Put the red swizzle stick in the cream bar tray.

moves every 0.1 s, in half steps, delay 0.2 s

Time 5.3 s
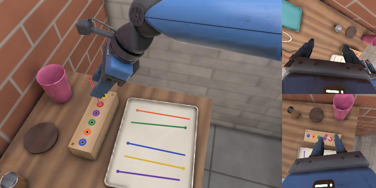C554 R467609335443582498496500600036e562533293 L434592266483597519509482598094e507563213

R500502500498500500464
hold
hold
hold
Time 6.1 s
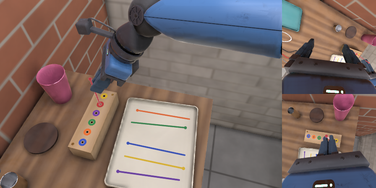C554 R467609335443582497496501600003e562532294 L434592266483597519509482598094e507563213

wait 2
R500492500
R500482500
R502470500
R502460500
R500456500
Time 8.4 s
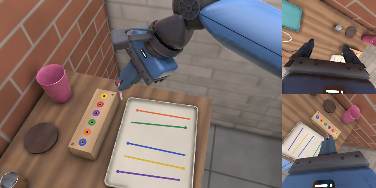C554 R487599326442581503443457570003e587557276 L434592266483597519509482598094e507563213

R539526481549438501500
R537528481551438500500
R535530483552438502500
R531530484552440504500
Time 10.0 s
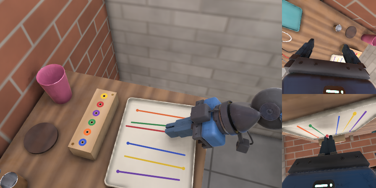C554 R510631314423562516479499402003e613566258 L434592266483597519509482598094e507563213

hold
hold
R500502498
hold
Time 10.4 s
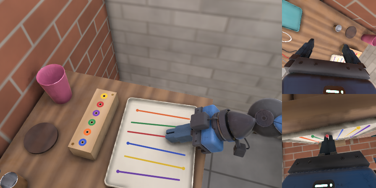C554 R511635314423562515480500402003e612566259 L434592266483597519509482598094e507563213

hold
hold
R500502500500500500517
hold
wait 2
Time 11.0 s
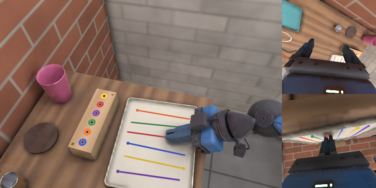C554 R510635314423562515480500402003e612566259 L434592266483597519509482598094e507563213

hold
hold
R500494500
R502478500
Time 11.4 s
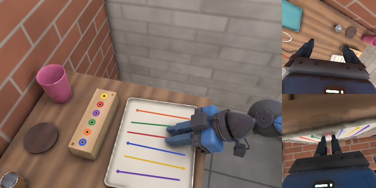C554 R511635314423562515480500402020e612566259 L434592266483597519509482598094e507563213

R505464497497504495506
R511458495495510487500
R515456494493516481520
R519458493491522478500
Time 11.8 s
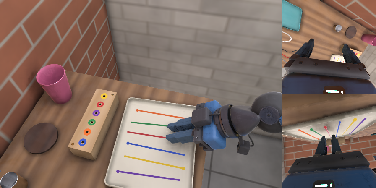C554 R512628314426566517477499403020e615566256 L434592266483597519509482598094e507563213

R523460492490526476533
R526460490490526476500
R530458489492522477519
R532456488493520481500
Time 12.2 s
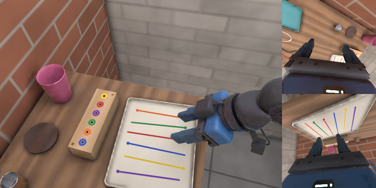C554 R517618312443579523459498409053e617566254 L434592266483597519509482598094e507563213

R527460485495514487514
R521470487498506492500
R512482491
R505494497
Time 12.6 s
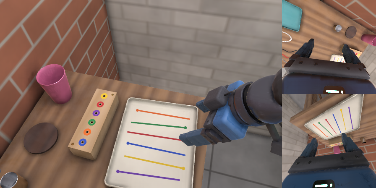C554 R523608309454585527450500414080e619566253 L434592266483597519509482598094e507563213

R502502500500500500500
hold
hold
hold
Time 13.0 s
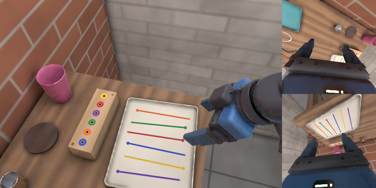C554 R524608309454585527450500414080e619566253 L434592266483597519509482598094e507563213

hold
hold
hold
hold
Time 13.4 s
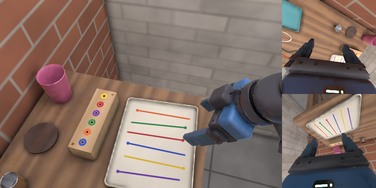C554 R524608309454585527450500414080e619566253 L434592266483597519509482598094e507563213

hold
hold
hold
hold
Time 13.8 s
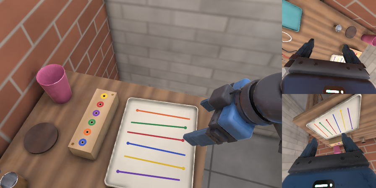C554 R524608309454585527450500414080e619566253 L434592266483597519509482598094e507563213

done
